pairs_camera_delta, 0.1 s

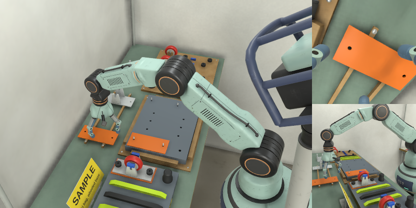R -219 100 1385, -1 73 68, -96 -20 21, 104, tips 0 -60 147, 52 30 146, -52 30 147. Base. Camera 1074, 1 -73 -68

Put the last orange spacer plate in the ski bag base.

position x=-1 y=+7 z=+6 rotation rx=+0.2 ry=-0.3 rz=+0.2 grip=+1 thumb thumb_x=+0 thumb_y=+0 thumb_z=+0 index index_x=+0 index_y=+0 index_z=+0 middle middle_x=+0 middle_y=+0 middle_z=+0 | base forward=+0 left=+0 turn_left=+0.0
